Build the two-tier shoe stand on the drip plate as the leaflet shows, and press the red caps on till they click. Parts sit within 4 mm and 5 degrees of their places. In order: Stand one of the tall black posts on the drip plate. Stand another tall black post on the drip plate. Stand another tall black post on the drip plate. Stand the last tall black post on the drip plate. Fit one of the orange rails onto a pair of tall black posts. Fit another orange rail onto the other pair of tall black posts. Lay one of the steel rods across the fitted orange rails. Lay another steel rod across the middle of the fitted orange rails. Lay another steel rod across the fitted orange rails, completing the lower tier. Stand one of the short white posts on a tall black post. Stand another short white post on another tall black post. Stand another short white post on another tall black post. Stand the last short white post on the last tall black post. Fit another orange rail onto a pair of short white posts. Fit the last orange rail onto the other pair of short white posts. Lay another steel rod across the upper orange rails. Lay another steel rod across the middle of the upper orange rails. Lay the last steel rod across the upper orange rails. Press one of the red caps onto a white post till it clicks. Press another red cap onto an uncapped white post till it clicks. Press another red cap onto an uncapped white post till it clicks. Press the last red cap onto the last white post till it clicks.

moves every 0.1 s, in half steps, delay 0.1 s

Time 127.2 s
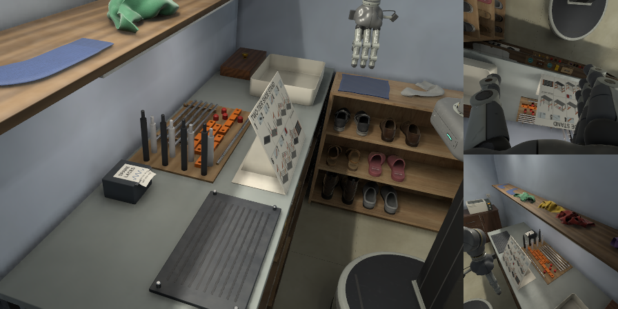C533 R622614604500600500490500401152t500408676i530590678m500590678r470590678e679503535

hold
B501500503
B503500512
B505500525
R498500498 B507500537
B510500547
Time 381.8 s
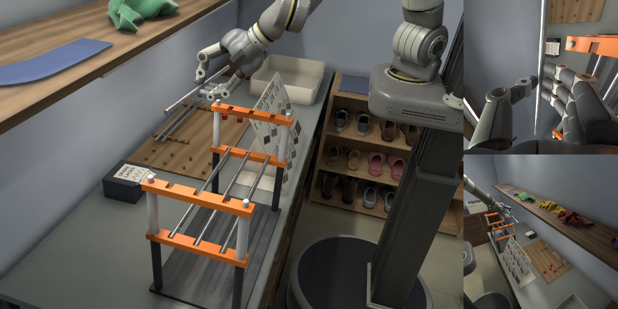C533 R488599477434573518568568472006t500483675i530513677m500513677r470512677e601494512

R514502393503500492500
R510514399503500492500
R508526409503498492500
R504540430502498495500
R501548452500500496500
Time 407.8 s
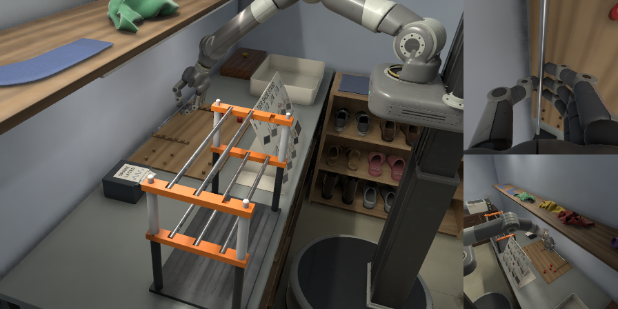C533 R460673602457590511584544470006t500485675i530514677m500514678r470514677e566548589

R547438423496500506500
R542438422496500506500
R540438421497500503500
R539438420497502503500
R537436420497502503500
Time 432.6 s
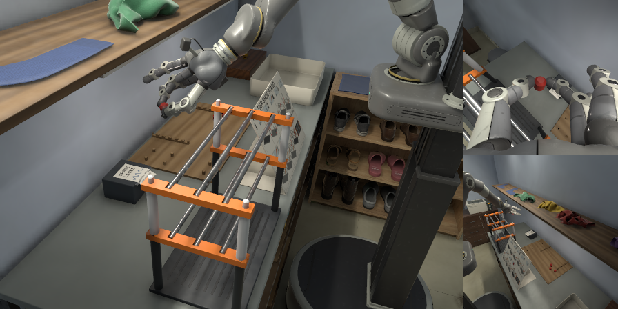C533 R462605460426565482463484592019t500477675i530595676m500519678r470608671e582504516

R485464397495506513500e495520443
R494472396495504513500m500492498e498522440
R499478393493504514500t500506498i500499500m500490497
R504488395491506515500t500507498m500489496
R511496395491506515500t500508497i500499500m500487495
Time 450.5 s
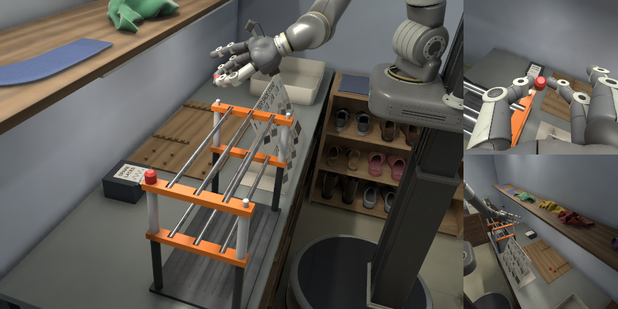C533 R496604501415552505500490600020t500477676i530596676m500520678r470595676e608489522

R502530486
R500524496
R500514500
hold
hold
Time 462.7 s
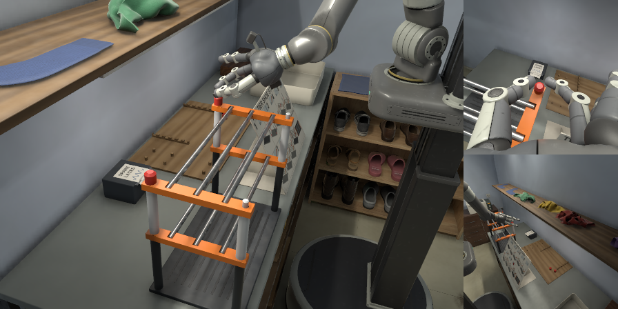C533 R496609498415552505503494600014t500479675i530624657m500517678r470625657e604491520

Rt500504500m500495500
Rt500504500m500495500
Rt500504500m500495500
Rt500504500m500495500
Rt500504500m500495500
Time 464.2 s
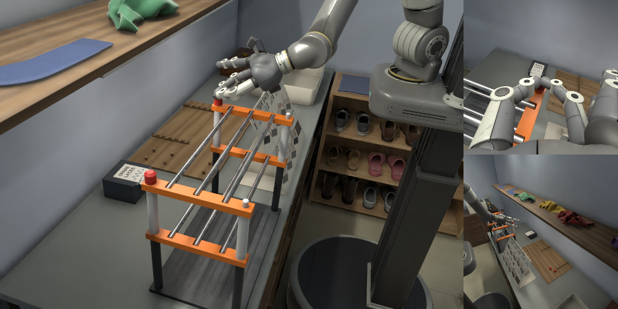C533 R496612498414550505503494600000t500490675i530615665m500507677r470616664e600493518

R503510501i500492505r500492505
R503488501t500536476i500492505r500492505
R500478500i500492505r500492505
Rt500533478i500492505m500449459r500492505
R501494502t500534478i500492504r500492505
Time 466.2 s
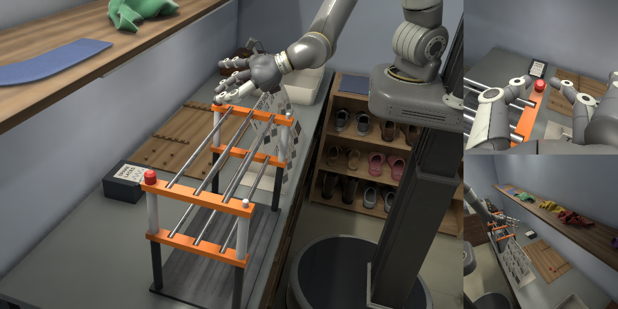C533 R496614498415552506503494600033t500471676i530624657m500527678r470622660e599493518

hold
R500502500
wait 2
Rt500508500m500492500r500503497
Rt500501500m500498500
Rt500505499i500497503m500492498r500501499
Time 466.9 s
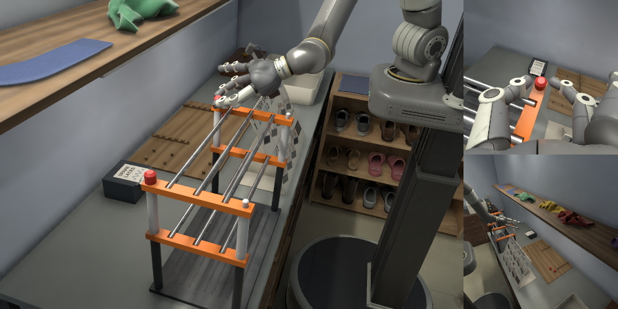C533 R496616498415552505503494600027t500474676i530624657m500524678r470621660e598494518

Rt500505500i500501500m500495500r500503497
Rt500504500m500496500
Rt500499500i500501499m500500501
Rt500503498i500497503m500493497r500503498
Rt500508497i500493506m500486494r500499501
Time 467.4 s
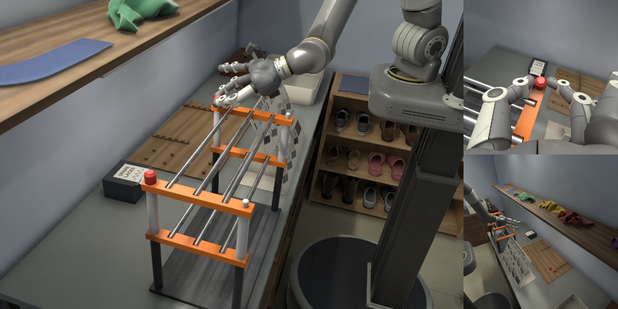C533 R496616498415552505503494600022t500476676i530624657m500521678r470620661e598494518

Rt500510496i500493506m500484493r500494505
Ri500492506r500492506
Rt500510497i500492506m500485495r500491507
Ri500492506r500493505
Ri500492505r500493505
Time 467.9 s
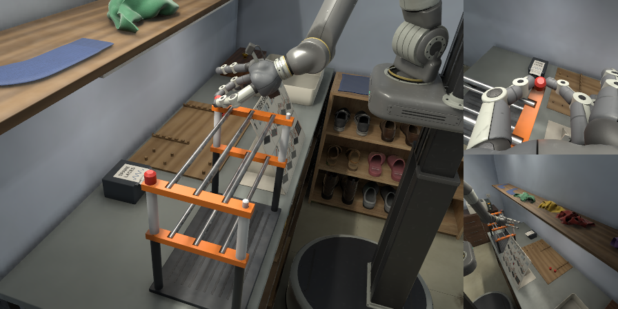C533 R496616498415552505503494600018t500477675i530614666m500519677r470613667e598494518

Rt500510497i500492505r500496503
Ri500492505r500497502
R500496500i500492505r500499500
R500488500
R501486502
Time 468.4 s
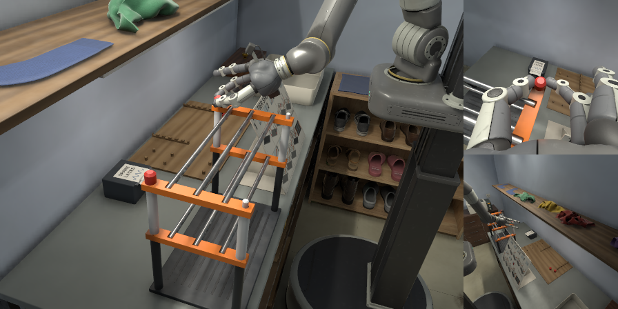C533 R496615498415552505503494600018t500477675i530602674m500519677r470605672e599494518

hold
R500498500
hold
hold
hold
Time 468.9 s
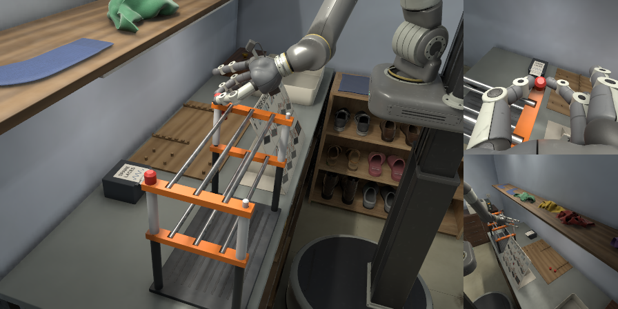C533 R496614498415552506503494600018t500477675i530600675m500519677r470601674e600493518

R503506501t500505498m500491497r500504498
R503512501t500501500m500499500r500501500
Rt500499500m500501500
R504500500t500497500m500503500
R517490499t500496500m500503500
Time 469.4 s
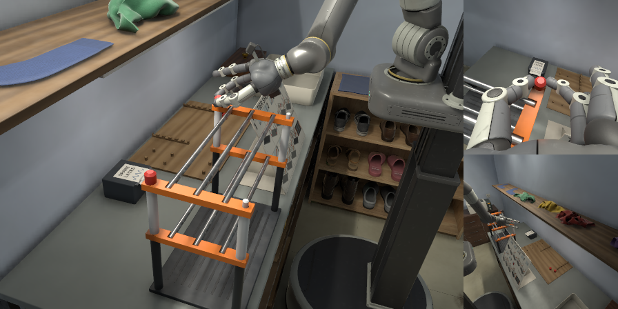C533 R496616498415552506503494600021t500476676i530600675m500521678r470601675e599494518

R530482498t500492500i500506497m500508500r500506496
R540476498t500494500i500514491r500513492
R544472500501502497500i500517488m500506500r500517488
R538474507499506494500t500498500i500514489r500514490
R529480516498508490500i500512490r500516488
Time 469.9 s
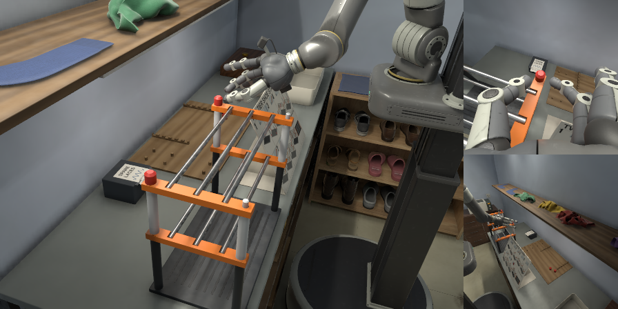C533 R506610498415553506504494600037t500469676i530613666m500529678r470610669e610489520

R514494531498512486500i500509493
R501506548497518484500
R492520567495524483500r500505496
R488530582494528481500r500504496
R484536592494532481500
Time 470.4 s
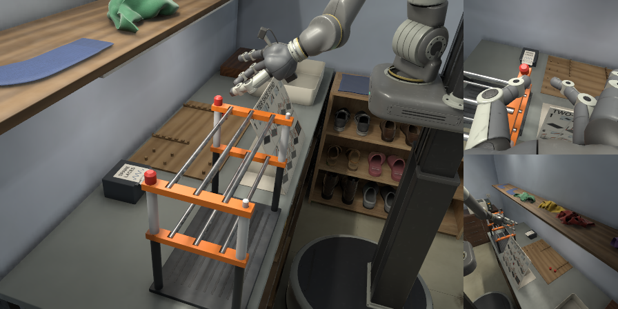C533 R508611511425564517519496598038t500468676i530625657m500530678r470622659e612488523

R482540593493532484500
R480542594495532485500
R482542593496534486500
R482542593500534489500
R482544593500534489500
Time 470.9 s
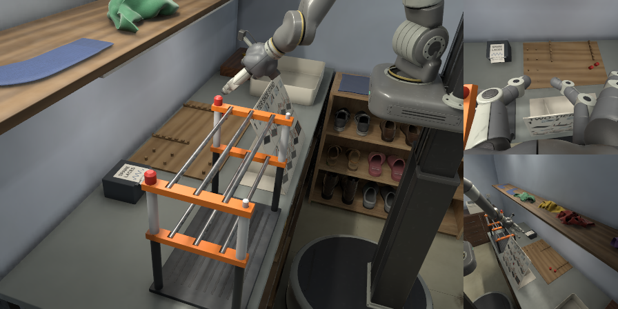C533 R503623537444575534548496588038t500468676i530624657m500530678r470625657e599493524

R482544593500534491500
R484544592501534493500
R486546593504534494500
R488546593507534495500
R489548590505536498500
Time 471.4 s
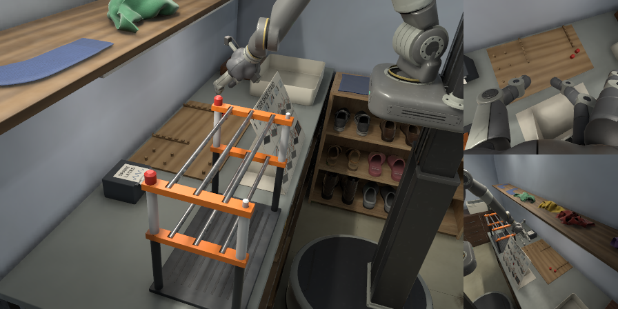C533 R499636563464578550573490568038t500468676i530624657m500530678r470625657e581503527

R490550592505536498500
R492550591508534499500
R492550591511534500500
R493552588513534501500
R494554590514534502500
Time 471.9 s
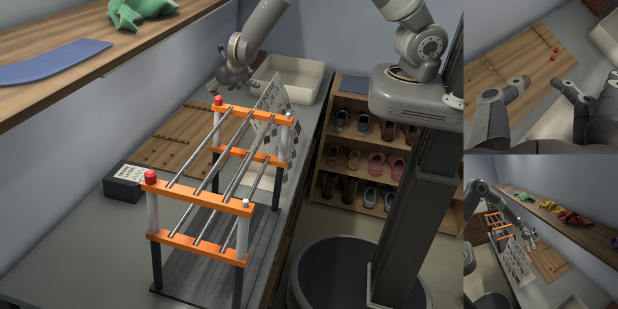C533 R497649589485575565591485538038t500468676i530624657m500530678r470625657e563521531

R494554590515532504500
R494554590516530506500
R495556588516528506500
R496558585516526506500
R497562582516522506500
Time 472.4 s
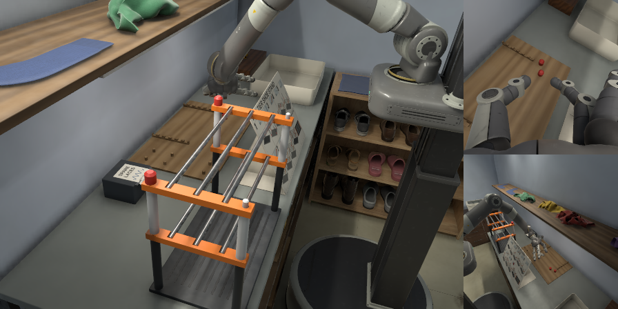C533 R496665613504564576599486507038t500468676i530624657m500530678r470625657e549546537

R498564580515518504500
R500560565511512504500
R501554552508506503500
R503542536505502502500
R502532525
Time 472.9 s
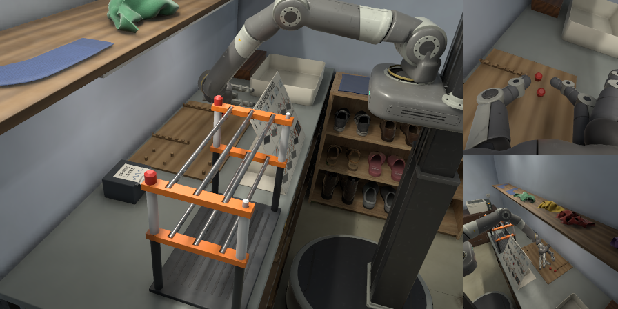C533 R496681632513556582599488492038t500468676i530624657m500530678r470625657e544568545

R499518513
R501510506
hold
hold
hold
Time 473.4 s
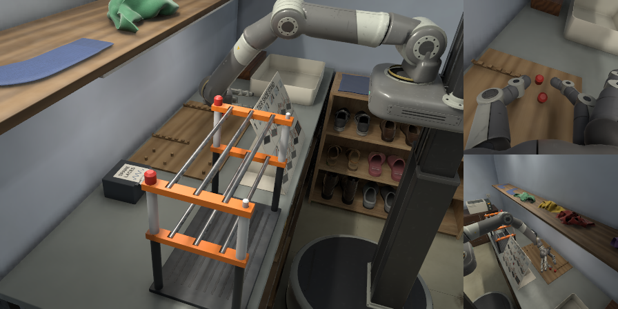C533 R497685635513556582599489492038t500468676i530624657m500530678r470625657e544571546

R502506504498494501500
R505512507498486501500
R507514510498484501500e498496481
R506514508498484501500e498498481
R506514508500484500500
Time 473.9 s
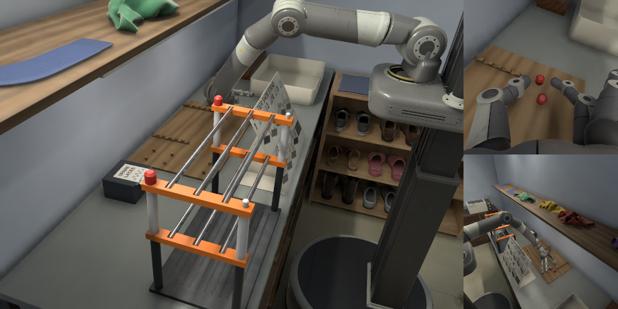C533 R497687636505557582599489502038t500468676i530624657m500530678r470625657e543570543

R507514510500484500500
R506514508500484500500
R506514508500484500500
R506514508501482502500
R506514508501484502500
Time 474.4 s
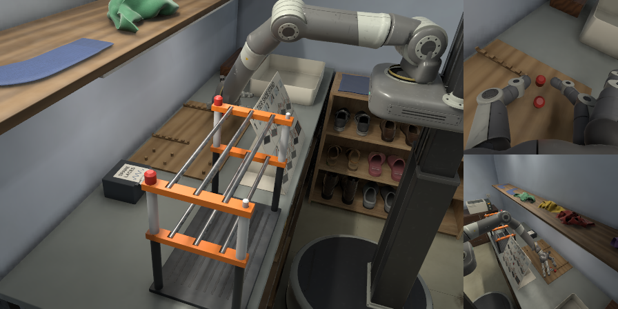C533 R498691639492557582598489517038t500468676i530624657m500530678r470625657e543573537

R506516508502484499500
R505516511502484499500
R503520512
R499522513
R499516512
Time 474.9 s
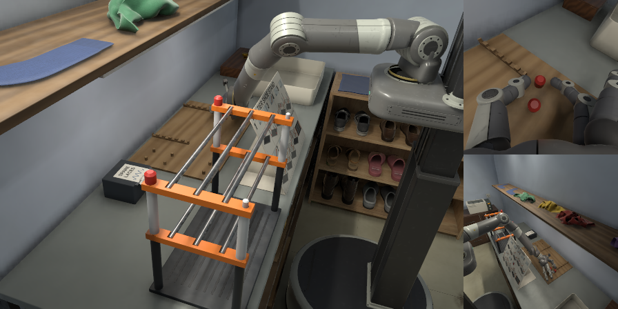C533 R499696642482556581595489528038t500468676i530624657m500530678r470625657e542581532

hold
Rt500498501
hold
Rt500502501m500496500
Rt500511500m500489500
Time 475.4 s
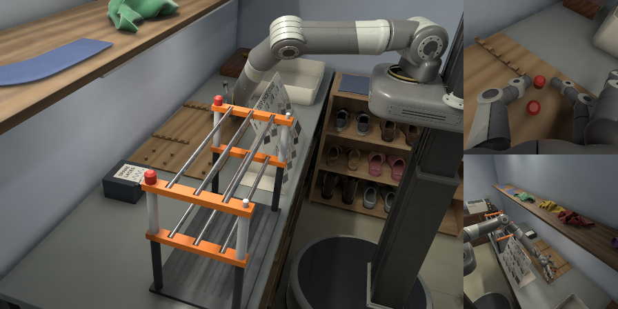C533 R499697643482556581595490528036t500469676i530624657m500529678r470625657e542582532

Rt500511500m500489500
Rt500508500m500493500
Rt500503499m500495498r500499501
Rt500506498i500496503m500489496r500494505
Rt500510496i500492507m500483493r500493506
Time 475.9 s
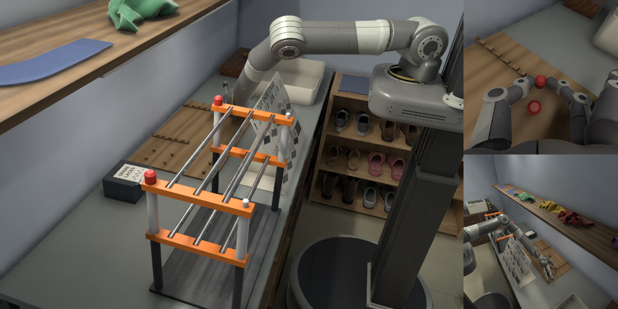C533 R499697643482556581595490528020t500477676i530623658m500520678r470623658e542582532

Rr500492506
R500498500t500512496i500492506m500484494r500492506
R500490500i500492506r500492506
R501478502t500509497i500492506m500487496r500492505
R500466500t500505498i500492505m500492497r500492505
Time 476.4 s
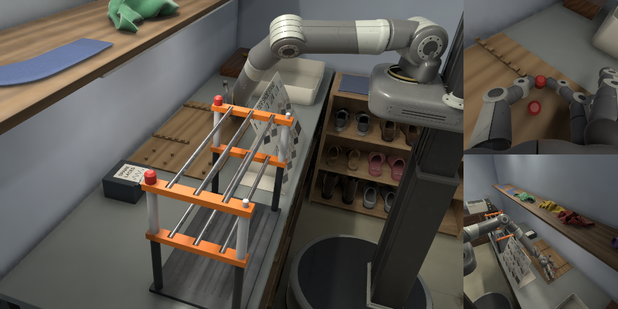C533 R499695643482556581595489528018t500478675i530612668m500519677r470611667e542580532

R500462500t500504499i500495504m500493498r500492505e501478482
R500466500i500498501r500492505e501480487
R500474500i500498501r500492504e501478497
R501484502i500499500r500493503e500488500
Ri500498501r500496502e500498500
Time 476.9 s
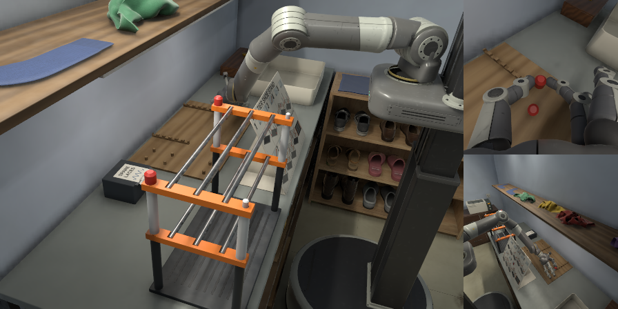C533 R499687643482556581595489528019t500477676i530605672m500520678r470599674e543574529

Ri500497501
Ri500496502
R499498498
R497490488499498498500i500496502
R493478475496496495500
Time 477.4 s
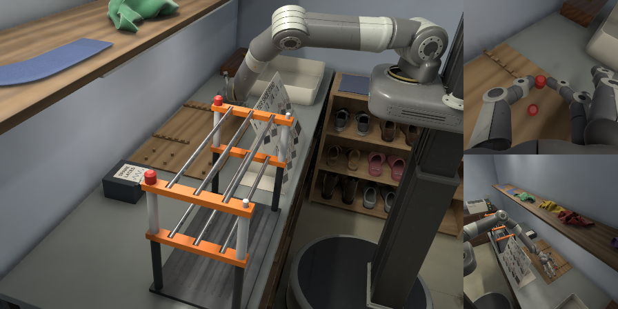C533 R499687642482557581595489529019t500477676i530601673m500520678r470598675e543573529

R490462457493494494500
R489450441492494492500t500506498i500498501
R491444425492492491500i500498501r500499500
R492440418492490491500t500507498i500497501m500490497r500498501
R497440414492488492500t500508497m500488496
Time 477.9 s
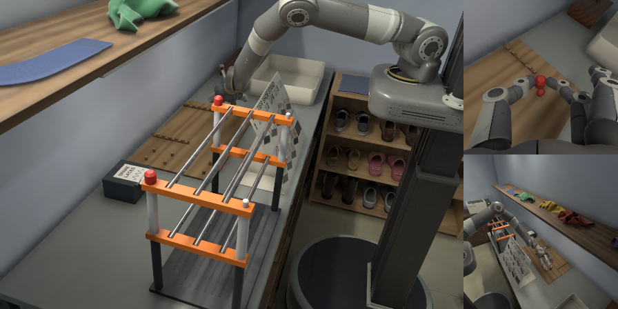C533 R496673624480563575592485537019t500478676i530597675m500520678r470597675e547552525

R501440412492486492500t500509497i500498501m500486495
R502442410493486494500t500510496m500485494r500499501
R503442411493486494500t500511496m500483493
R504444411494486496500i500499500m500483494
R506446410494486496500r500499500
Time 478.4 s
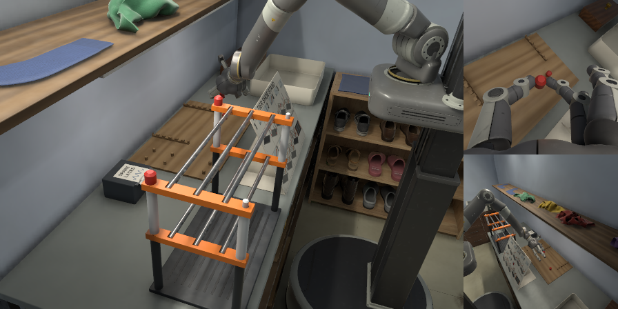C533 R496657600474569568585483550018t500478675i530595676m500519678r470595676e559529517

R506446410497486497500
R506446410497488497500
R508448409495488498500
R509448411495486498500
R509448411497486499500
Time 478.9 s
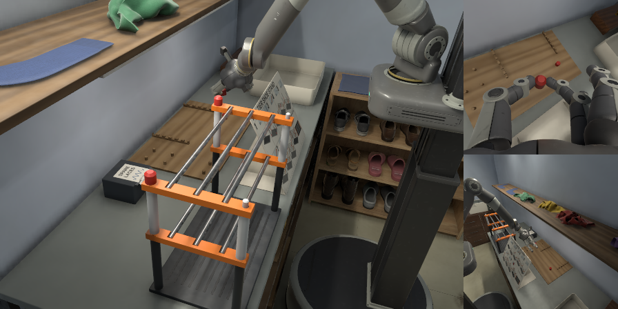C533 R498643575466572561577484562018t500478675i530595676m500519678r470595676e575512513

R510448408497486499500
R512450407496486500500
R514454408496486500500
R517456410496486502500
R518456407496486502500
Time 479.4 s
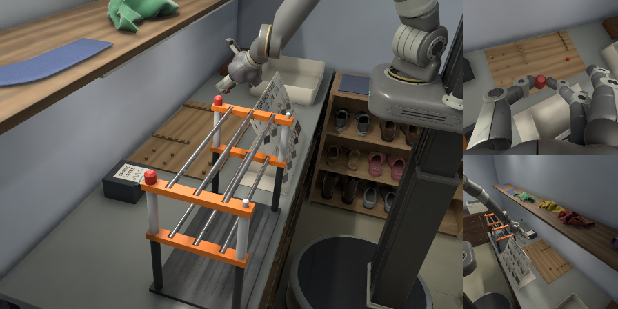C533 R502629549458574553568486572018t500478675i530595676m500519678r470595676e591500512

R517456405498486501500
R518456407498486501500
R518458407497486503500
R518460407497486503500
R517462405499486503500
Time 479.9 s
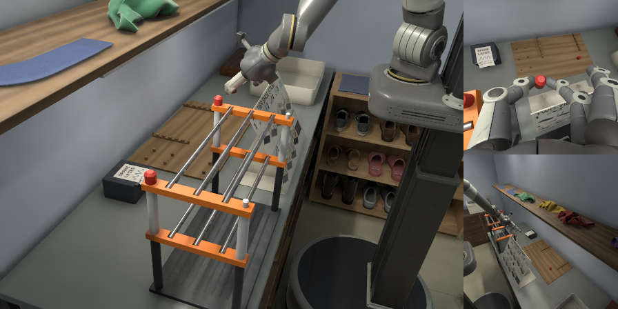C533 R507617523449573545557489581018t500478675i530595676m500519678r470595676e605493512

R516464401499486503500
R514468402497486503500
R511470401497486503500
R509474400499486503500t500509497m500486495
R505478397499486503500t500505498i500499501m500491497r500499500e508502474
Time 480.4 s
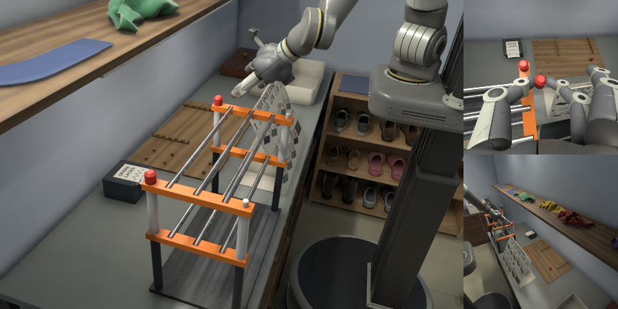C533 R510608495442572537546492588018t500478675i530595676m500519678r470595676e611491510

R503482398500484504500t500504499i500501500m500493498r500501500e506504469
R505482397500484504500r500502499
R503482398500484504500i500502499
R502486396500484504500i500502499r500502499
R502486396501486506500m500492497
